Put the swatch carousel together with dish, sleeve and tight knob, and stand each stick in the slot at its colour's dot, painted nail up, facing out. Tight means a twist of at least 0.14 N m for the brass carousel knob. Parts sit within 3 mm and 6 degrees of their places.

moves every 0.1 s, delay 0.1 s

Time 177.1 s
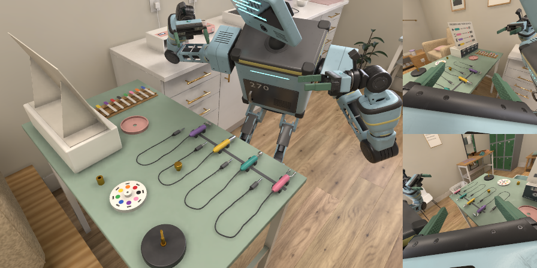C539 R492596514521529407402505479110e463644608 L581604444402514513516526595110e667666434

hold
Le511495501
Le528486504
Le537479506
Le538475508
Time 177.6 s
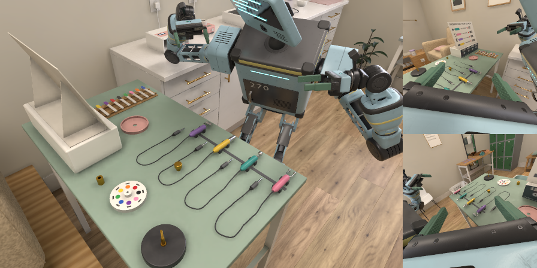C539 R492596514521529407402505479110e463644607 L581604444402514513516526595110e673663435

L500499500e536473509
Le533472510
L500500501e530471511
Le529470512
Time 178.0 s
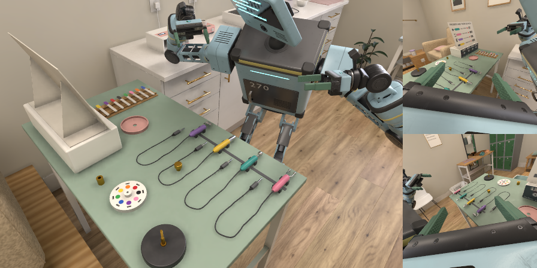C539 R492596515521529407402505479110e463644607 L581604444402514513516526595110e688652439

Le525470512
Le520471511
Le517472511
L499499500e513474509
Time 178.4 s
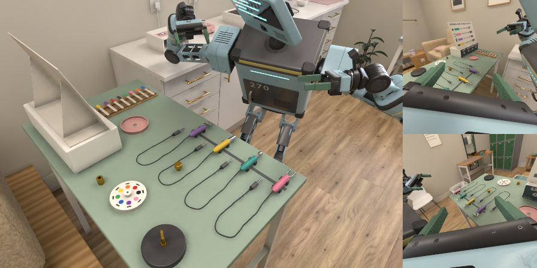C539 R492596514521529407402505479110e463644608 L581604444402514513516526595110e699639444

Le511478508
Le510481508
Le508484507
Le505487505
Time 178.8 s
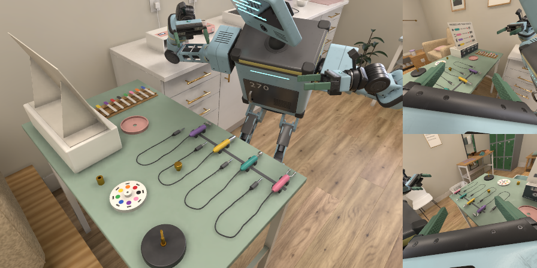C539 R492596514521529407402505479110e463644608 L581604444402514512516526595110e704629448

Le503490503
Le504491503
hold
Le503494502
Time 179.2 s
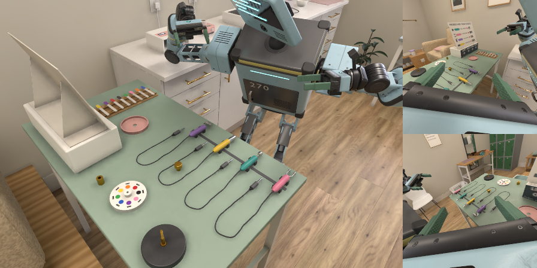C539 R492596514521529407402505479110e463644608 L581604444402514512516526595110e706624450

hold
Re500500500 Le502495502
hold
hold
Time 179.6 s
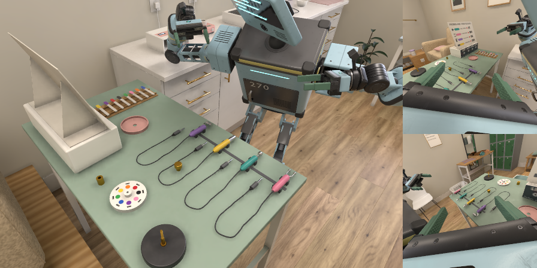C539 R492596514521529407402505479110e463644608 L581604444402514512516526595110e707622451

hold
hold
B502502495
B507506485
B514512473
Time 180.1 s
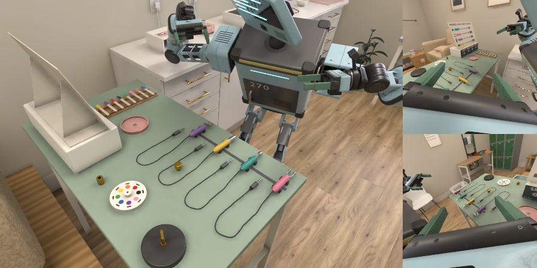C539 R492596515521529407402505480110e463644608 L581604444402514513516526595110e706622450

B520517461
B525521450
B530524440
B534527433
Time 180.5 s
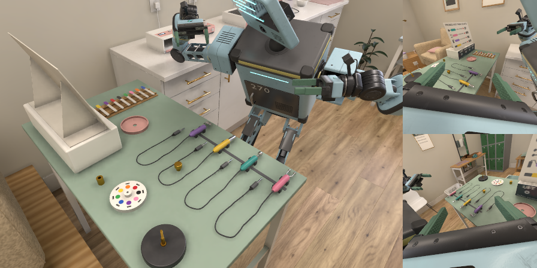C539 R491596516510529405401505491110e473644612 L572604436404514523526526593110e697622428

B537529428
B539530424
B540531423
B539530424
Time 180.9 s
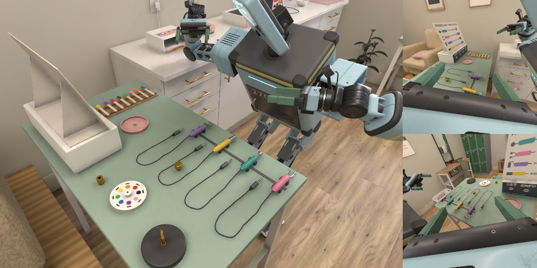C539 R489596519490529405401505512110e491644616 L551604423411514543546526585110e672622389

B538529426
B536527430
B531525438
B526522447
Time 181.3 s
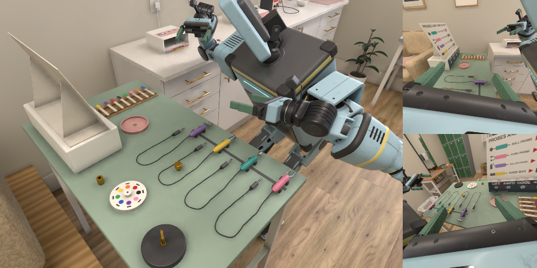C539 R488596522469529409406505534110e512644617 L527604415423514562563526573110e637622356

B522518457
B517513467
B510508479
hold
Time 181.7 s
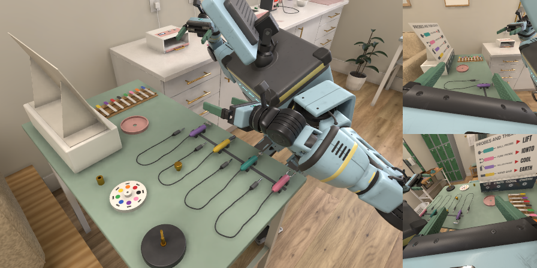C539 R487596524457529414411505546110e524644615 L511604413432514572573526564110e612622339

hold
hold
hold
hold
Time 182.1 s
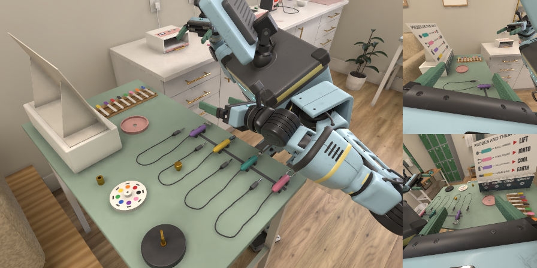C539 R487596525456529415412505547110e525644615 L510604414433514573574526563110e610622338

hold
hold
L491503505500498498460
L480506510499496496460
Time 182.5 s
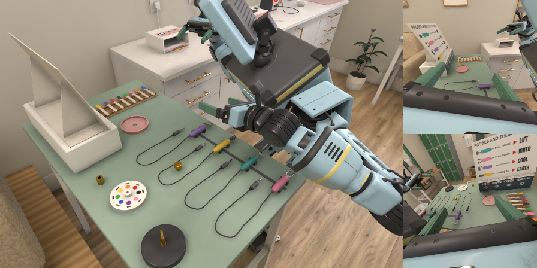C539 R487596525456529415412505547110e525644615 L510604413433514573574526563110e610622338

L470508516499494494460
L464510519499492493460
L460513521499491492460e443495501
L458518522499490492472
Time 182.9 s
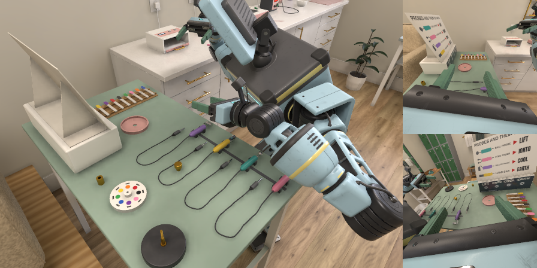C539 R487596525456529415412505547110e525644615 L498608420429521567570521568060e592624336

L457522523499490492500
L457526523499490491500
L459528521499490491500
L460530521499491492500
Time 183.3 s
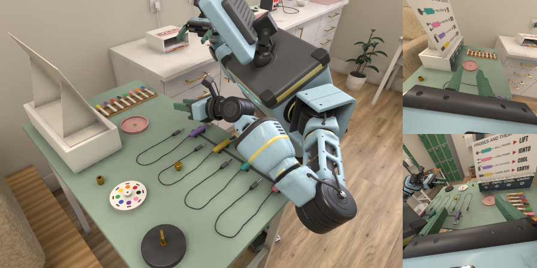C539 R487596525456529415412505547110e525644615 L480617429424531557563514577032e566624340

L460532521499491492500
L460532521499491492500e455509528
L460532522499491492500e458508530
L460532522499491492500e460509533
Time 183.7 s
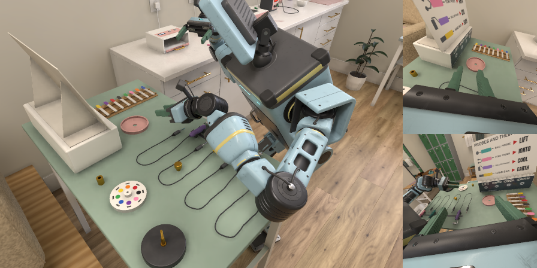C539 R487596525456529415412505547110e525644615 L463630438421540547554508584032e545628350

L461532522499491491500e463509535
L462532521499491491500e467508535
L462531521499491492500e469504537
L463531521499491492500e472500538
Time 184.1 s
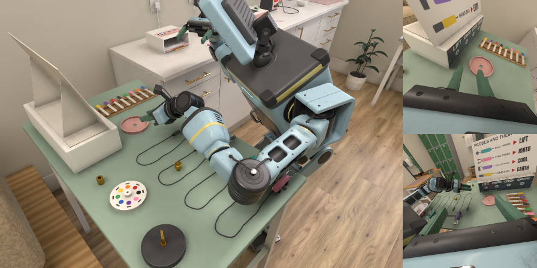C539 R487596525456529415412505547110e525644615 L446643448422550536543503590032e529631364

L468525518499493493500
L476520513499494495500
L484515508499496496500
L491509505500498498500
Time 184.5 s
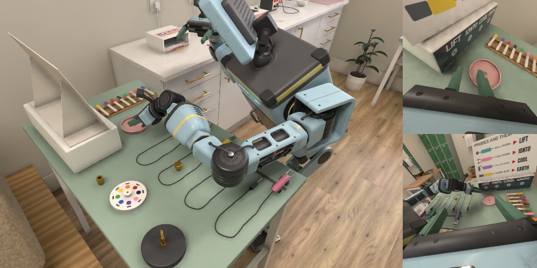C539 R487596525456529415412505547110e525644615 L432654455423558527533500594032e519632379

L495504502500499499500
hold
hold
hold
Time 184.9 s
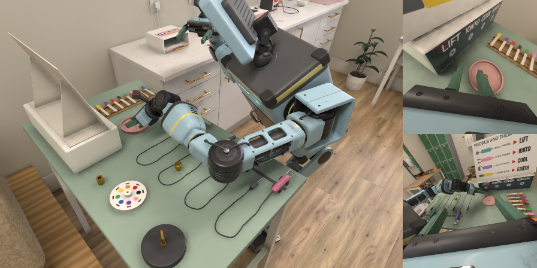C539 R487596525456529415412505547110e525644615 L429656457424560525531500595032e517632382

hold
L497507502
L493515505
L490521507
L489521508
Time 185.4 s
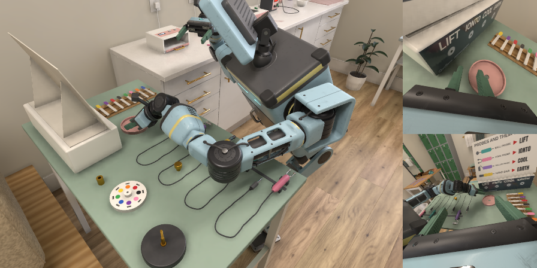C539 R487596525456529415412505547110e525644615 L427660458424560525531500595032e517634383

L491518506
L493515504
L495512502
L496509501
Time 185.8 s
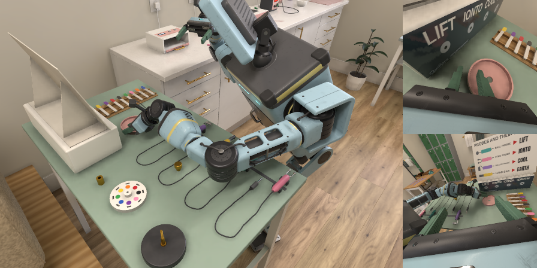C539 R487596525456529415412505547110e525644615 L424668460424560525531500595032e516638388

hold
L500501500
L500500500500500500468
L500500500
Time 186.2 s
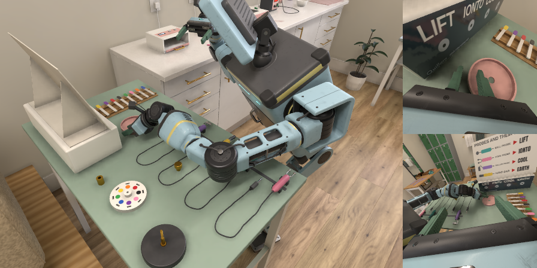C539 R487596525456529415412505547110e525644615 L423669460424560525532500595031e515640389

hold
hold
hold
hold
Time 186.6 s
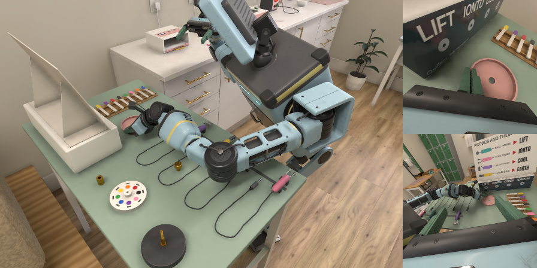C539 R487596525456529415412505547110e525644615 L423669460424560525532500595003e515640389

L500488500
L501476499e498484497
L504468496500499500500e498479495
L508468490500497500500e501481490
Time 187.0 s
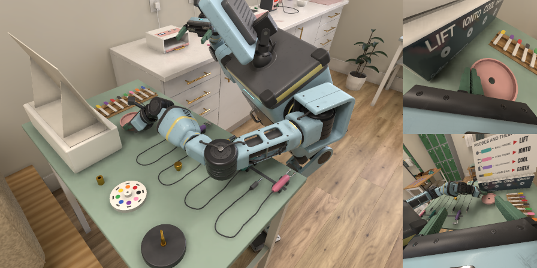C539 R487596525456529415412505547110e525644615 L423663460424560525531500595003e515637388

L516475477501494500500
L524486464500491500500
L529492457500490500500
L531495455500489499500
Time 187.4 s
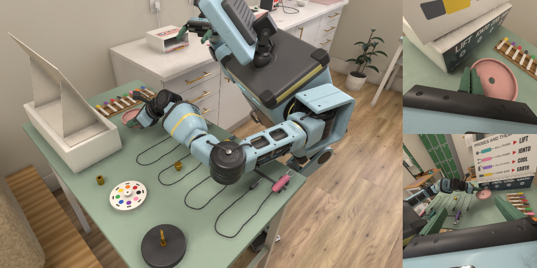C539 R487596525456529415412505547110e525644615 L431653449422560517522500598003e518632380

L531496454500488499500e523498466
L531496454500488500500e525496467
L532496453500489500500e528497467
L531496453500489500500e528498471
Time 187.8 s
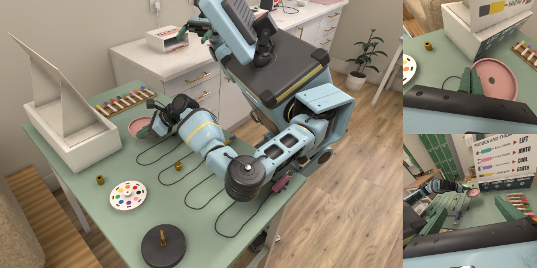C539 R487596525456529415412505547110e525644615 L445651430420560504505500600003e528631365

L529496452500488499500e530498471
L526496451500488499500e531497473
L522496449500489500500e533497475
L520496447500488500500e534497477
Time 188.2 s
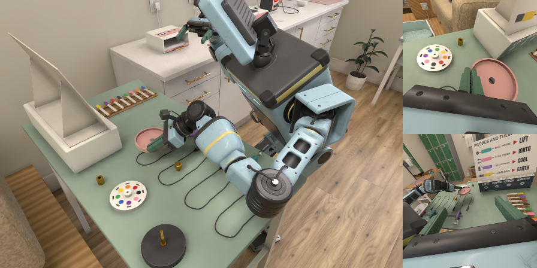C539 R487596525456529415412505547110e525644615 L457649409421560491488500599003e541630352

L518496446500488500500e534497480
L516496446499489500500e534496482
L516495446499489500500e534496484
L516495446500488500500e535496485
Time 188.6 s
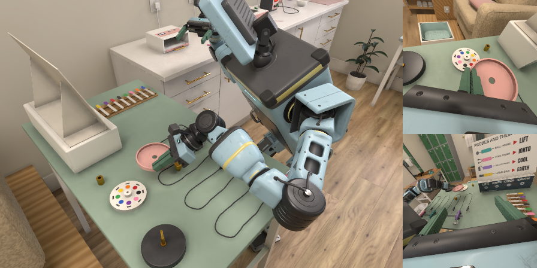C539 R487596525456529415412505547110e525644615 L465648386423560477472500596003e557629343

L515495448501489500500
L514495451500490500500
L512496459500491500500
L509497470500493500500
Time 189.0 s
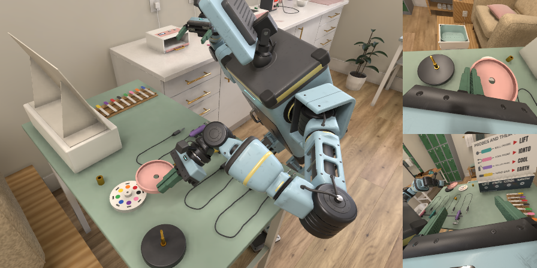C539 R487596525456529415412505547110e525644615 L472645364428560466457500590003e571627338

L506499481500496500500
L503499490500498500500
L501499496
hold
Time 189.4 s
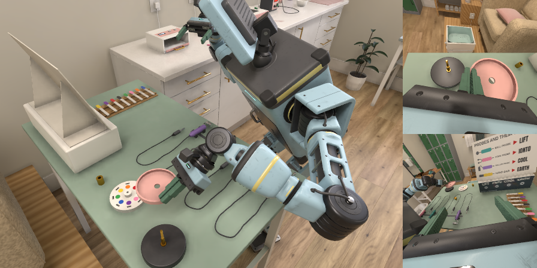C539 R487596525456529415412505547110e525644615 L474645357430560462452500588003e576627337

L500500500
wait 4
L502500490
L504500478
L506499467500500499500
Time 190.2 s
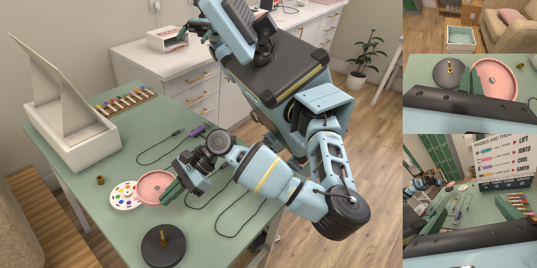C539 R487596525456529415412505547110e525644615 L475645354430560462452500588003e577627337

L507499461e524495497
L508499458499500500500e524494498
L508499459499500500500
L508500462
